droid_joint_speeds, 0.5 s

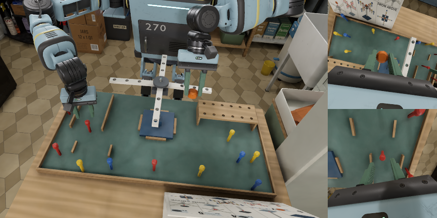R joints 111 43 -101 87 -87 82 29, 543 -267 967, 0 0 -100, 26 -97 0, 42. L joints 138 26 -106 96 -88 76 -108, 559 110 1157, 43 2 -90, 5 -100 0, 30. Torso joints 471. Base. Camera 1061 30 1630, -66 -1 -75, -8 99 7

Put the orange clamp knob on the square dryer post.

[0.00, 0.00, 0.00, 0.00, 0.00, 0.00, 0.00, 0.62, 0.04, -0.28, 0.14, 0.29, 0.03, 0.01, 0.36, 0.83, 0.000, 0.000, 0.000, 0.000]
